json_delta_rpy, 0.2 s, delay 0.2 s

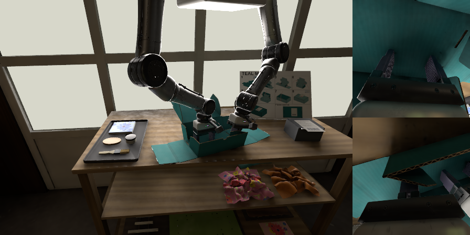R -98 -55 38, 4 25 -97, 17 95 26, 0. L -27 71 16, -7 1 -100, 18 98 0, 70. Base. Camera -580 548 480, 78 -46 -43, -51 -86 -2

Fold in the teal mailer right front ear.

{"right": {"position": {"x": 0.4, "y": -1.5, "z": 0.3}, "grip": 0.01}}
